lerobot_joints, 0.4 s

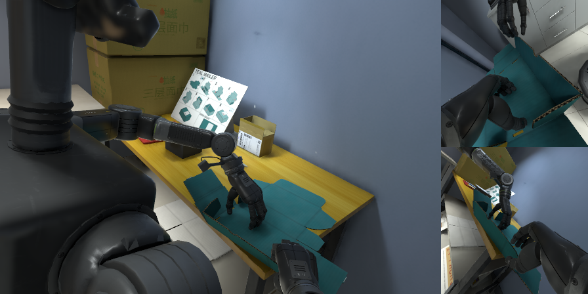R joints -11 29 17 138 69 -53 -29, 389 -204 63, 45 36 -82, 64 51 58, 29, tips 15 25 124, 21 69 125, 4 69 125, -12 70 122, -28 72 109. L joints 87 24 -87 85 99 -55 -36, 508 -17 17, 1 0 -100, -1 100 0, 68, tips 15 -5 125, 21 -88 125, 4 -88 125, -12 -90 121, -28 -91 109. Torso joints 181. Base. Camera -44 -362 549, 70 57 -43, 67 -74 10
{"right_j1.pos": -10.5, "right_j2.pos": 29.0, "right_j3.pos": 17.1, "right_j4.pos": 138.5, "right_j5.pos": 69.3, "right_j6.pos": -53.3, "right_j7.pos": -28.7, "right_grip.pos": 30, "right_thumb_x.pos": 14.9, "right_thumb_y.pos": 24.6, "right_thumb_z.pos": 124.2, "right_index_x.pos": 20.8, "right_index_y.pos": 68.7, "right_index_z.pos": 125.2, "right_middle_x.pos": 3.8, "right_middle_y.pos": 68.9, "right_middle_z.pos": 125.2, "right_ring_x.pos": -12.4, "right_ring_y.pos": 69.6, "right_ring_z.pos": 121.7, "right_little_x.pos": -27.8, "right_little_y.pos": 71.9, "right_little_z.pos": 109.2, "left_j1.pos": 86.5, "left_j2.pos": 24.3, "left_j3.pos": -86.9, "left_j4.pos": 84.8, "left_j5.pos": 99.0, "left_j6.pos": -55.1, "left_j7.pos": -36.3, "left_grip.pos": 71, "left_thumb_x.pos": 15.3, "left_thumb_y.pos": -5.1, "left_thumb_z.pos": 124.6, "left_index_x.pos": 21.0, "left_index_y.pos": -88.1, "left_index_z.pos": 125.5, "left_middle_x.pos": 4.3, "left_middle_y.pos": -88.0, "left_middle_z.pos": 125.0, "left_ring_x.pos": -12.1, "left_ring_y.pos": -89.9, "left_ring_z.pos": 121.3, "left_little_x.pos": -27.6, "left_little_y.pos": -90.8, "left_little_z.pos": 108.7, "t1.pos": 180.7, "forward.pos": 0.0, "left.pos": 0.0, "turn_left.pos": 0.0}

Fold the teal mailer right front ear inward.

{"right_j1.pos": -3.4, "right_j2.pos": 29.7, "right_j3.pos": 10.8, "right_j4.pos": 128.2, "right_j5.pos": 70.0, "right_j6.pos": -50.8, "right_j7.pos": -33.4, "right_grip.pos": 30, "right_thumb_x.pos": 15.1, "right_thumb_y.pos": 25.2, "right_thumb_z.pos": 124.4, "right_index_x.pos": 20.8, "right_index_y.pos": 68.3, "right_index_z.pos": 125.3, "right_middle_x.pos": 3.8, "right_middle_y.pos": 68.9, "right_middle_z.pos": 125.2, "right_ring_x.pos": -12.4, "right_ring_y.pos": 69.7, "right_ring_z.pos": 121.7, "right_little_x.pos": -27.7, "right_little_y.pos": 71.7, "right_little_z.pos": 109.2, "left_j1.pos": 86.6, "left_j2.pos": 23.6, "left_j3.pos": -88.0, "left_j4.pos": 84.1, "left_j5.pos": 98.1, "left_j6.pos": -55.6, "left_j7.pos": -35.5, "left_grip.pos": 76, "left_thumb_x.pos": 15.4, "left_thumb_y.pos": -5.6, "left_thumb_z.pos": 124.6, "left_index_x.pos": 21.0, "left_index_y.pos": -91.8, "left_index_z.pos": 125.3, "left_middle_x.pos": 3.2, "left_middle_y.pos": -93.1, "left_middle_z.pos": 127.0, "left_ring_x.pos": -12.1, "left_ring_y.pos": -90.5, "left_ring_z.pos": 121.3, "left_little_x.pos": -27.6, "left_little_y.pos": -91.7, "left_little_z.pos": 108.2, "t1.pos": 180.1, "forward.pos": 0.0, "left.pos": -0.1, "turn_left.pos": 0.0}
